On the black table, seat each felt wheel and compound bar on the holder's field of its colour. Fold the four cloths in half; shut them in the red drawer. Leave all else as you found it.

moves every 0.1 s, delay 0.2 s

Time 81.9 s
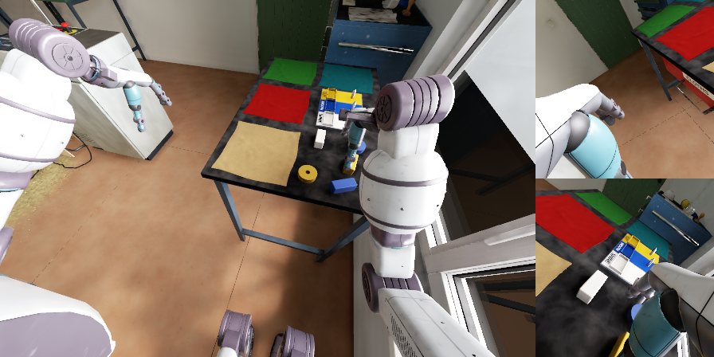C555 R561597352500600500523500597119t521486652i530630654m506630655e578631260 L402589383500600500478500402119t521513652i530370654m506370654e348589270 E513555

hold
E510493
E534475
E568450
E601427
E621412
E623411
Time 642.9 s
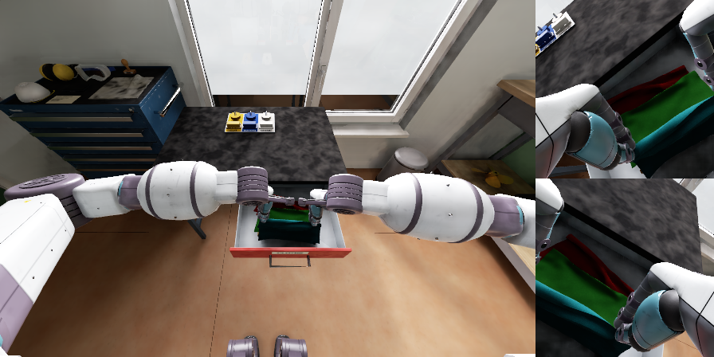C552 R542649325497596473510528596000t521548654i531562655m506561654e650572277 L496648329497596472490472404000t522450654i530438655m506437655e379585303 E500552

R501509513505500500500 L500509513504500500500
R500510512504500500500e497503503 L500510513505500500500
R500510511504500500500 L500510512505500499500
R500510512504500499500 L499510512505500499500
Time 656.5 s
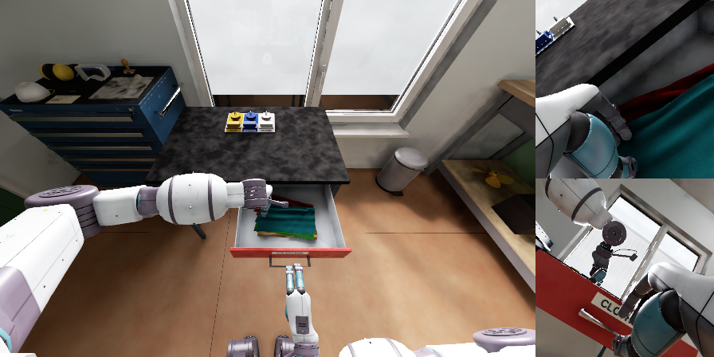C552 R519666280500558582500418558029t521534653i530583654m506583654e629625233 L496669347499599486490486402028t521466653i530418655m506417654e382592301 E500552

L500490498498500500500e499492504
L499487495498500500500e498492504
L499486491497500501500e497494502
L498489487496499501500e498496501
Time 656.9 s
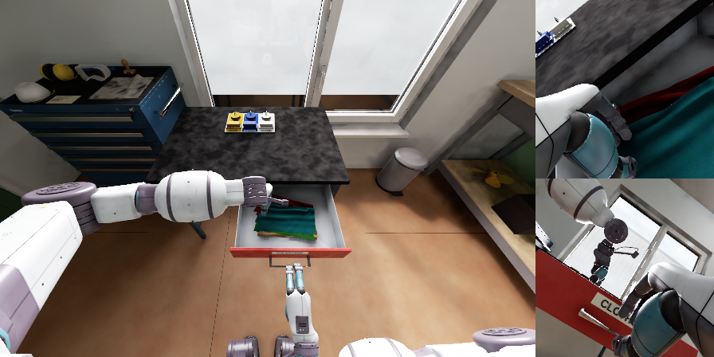C552 R519666280500557582500418557029t521534653i530583654m506583654e629625233 L496666346499599484490484402028t521466653i530418655m506417654e382591302 E500552

L498493485495499501500
L498498483495499500500
L499498483495499500500
L499498482495499501500
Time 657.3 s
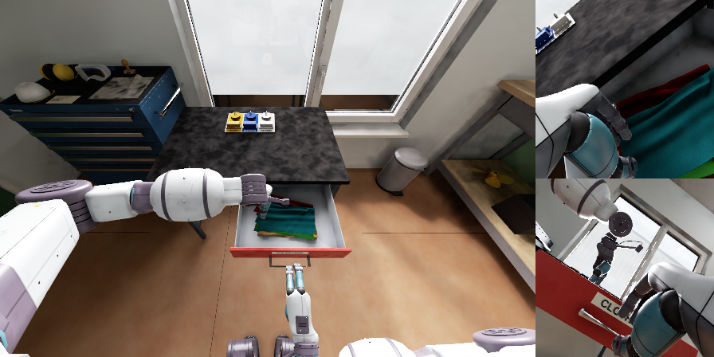C552 R519666280500558582500418558029t521534653i530583654m506583654e629625233 L495662340498598479491479403028t521466653i530418655m506417654e381589302 E500552

L499497482495499501500
L498497483495499501500
L498498483495499500500e498499499
L499500482495498500500e499500499
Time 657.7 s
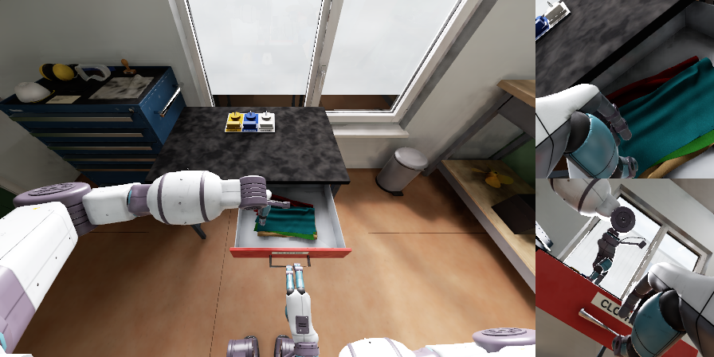C552 R519666280500558582500418558029t521534653i530583654m506583654e629625233 L495661333498596473493473404028t521466653i530418655m506417654e380590301 E500552

L499502482496498500500e499502498
L500503482496498501500
L499505482496498501500
L500509485496499500500
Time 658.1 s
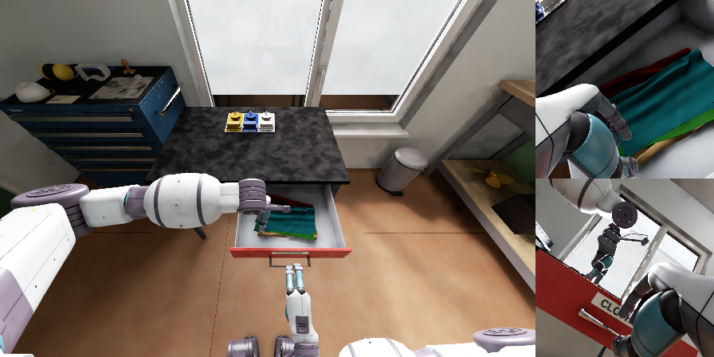C552 R519666280500558582500418558029t521534653i530583654m506583654e629624233 L494661325499594467495467406028t521466653i530418655m506417654e379590300 E500552

L500513489497499500500
L500514494
L500513497
L500509499
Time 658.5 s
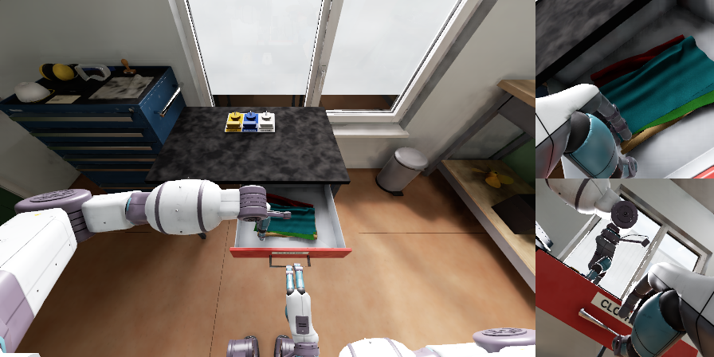C552 R519666280500558582500418558029t521534653i530583654m506583654e630625233 L494665319499593463497463407028t521466653i530418655m506417654e379593298 E500552

L500506500
hold
hold
hold
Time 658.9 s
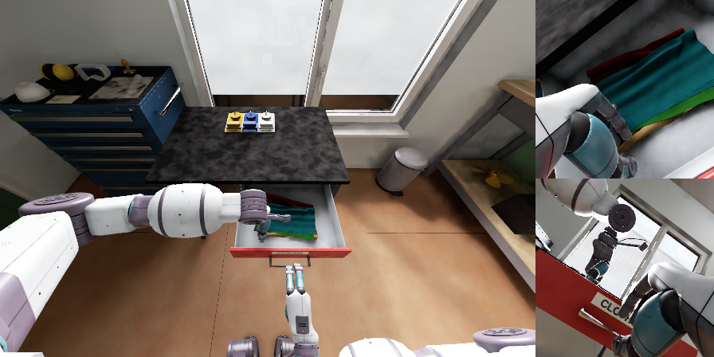C552 R519666280500558582500418558029t521534653i530583654m506583654e629624233 L494669319499593462497462407028t521466653i530418655m506417654e380595297 E500552

L500500501
L500500503
L500500504
L500500506
L500500507
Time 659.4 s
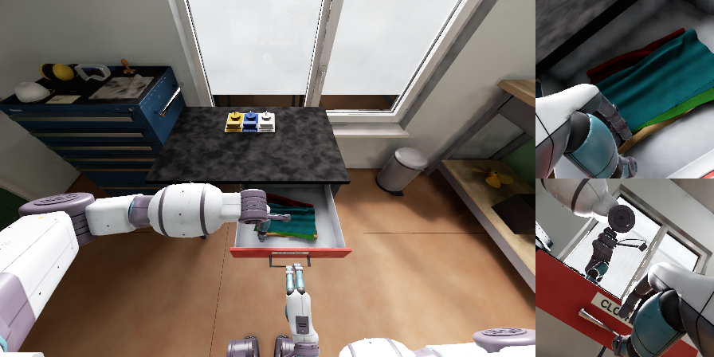C552 R519666280500558582500418558029t521534653i530583654m506583654e629625233 L494669320499593463497462407028t521466653i530418655m506417654e380595297 E500552

L500500507e501495504
L500500507
L500500507
L500501506
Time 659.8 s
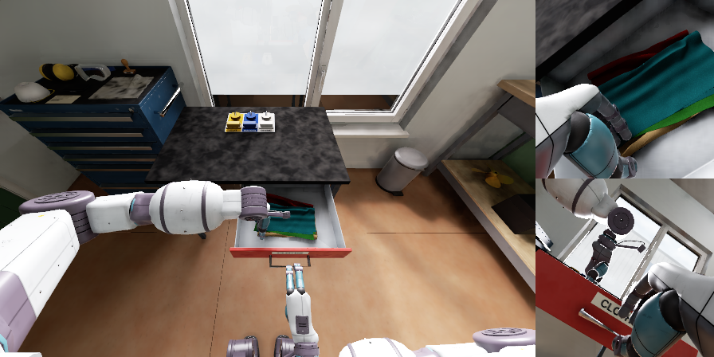C552 R519666280500557582500418557029t521534653i530583654m506583654e629625233 L494669323499593462497462407028t521466653i530418655m506417654e380594298 E500552

L500500506
L500500505
L500500503
hold
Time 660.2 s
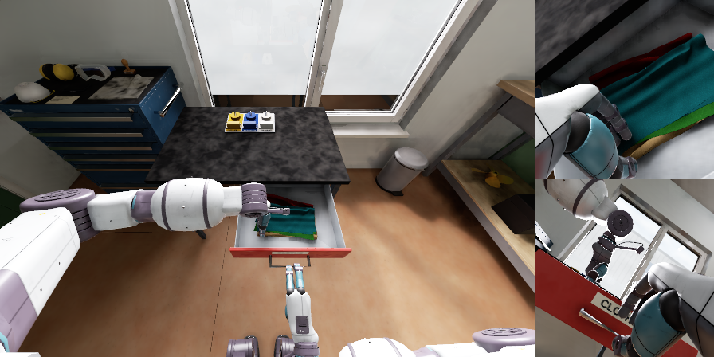C552 R519666280500558582500418558029t521534653i530583654m506583654e629625233 L494669325499593462497462407028t521466653i530418655m506417654e381593299 E500552

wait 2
L500499500501500500500t500496500i500505500m500503500
L500498500502500500500t500495500i500506500m500505500
L499497499503500500500t500495500i500507499
L499496497505500500500t500496500i500507499m500505500
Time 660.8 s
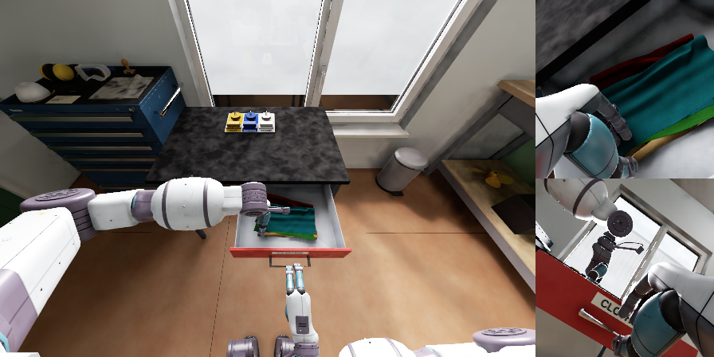C552 R519666280500558582500418558029t521534653i530583654m506583654e629625233 L494669326499593463497463407027t521466653i530419655m506418654e381593299 E500552

L499494496507500500500t500496500i500506500m500505500
L499493496509500500500m500505500
L499493495510500499500t500496500i500504500m500505500
L499495494510500499500t500496500i500506500m500505500
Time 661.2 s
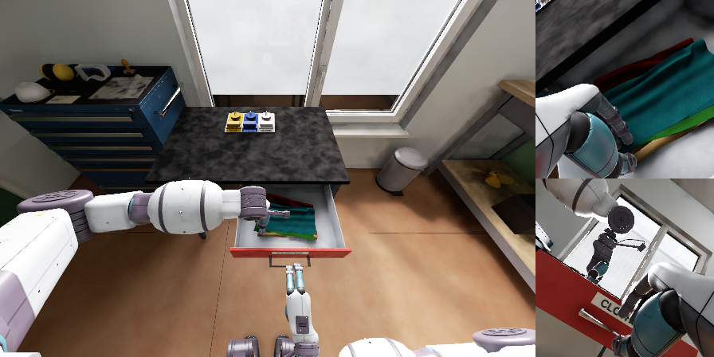C552 R519666280500558582500418558029t521534653i530583654m506583654e629625233 L494667325499595469497469405014t522460653i530427654m506424655e379593298 E500552

L499498494511500500500t500496500i500506500m500505500
L499501494511500500500t500496500m500505500e498504495
L500503493511500500500t499496500m500505500
L500505495511500500500t499496500
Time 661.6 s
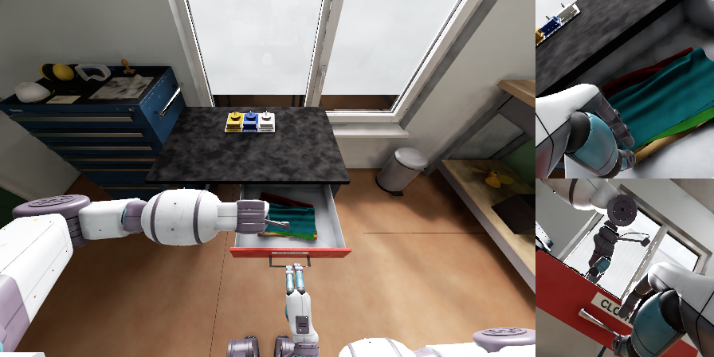C552 R519666280500558582500418558029t521534653i530583654m506583654e630625233 L494665324500599484497484401003t522456653i530433655m506430655e378595295 E500552

L501509495509500500500t500496500
L500510497507500500500t500499499i500502499
L500511498504500500500t501495498i500504498m500502499
L500509499503500500500t501491497i499507497m500504498
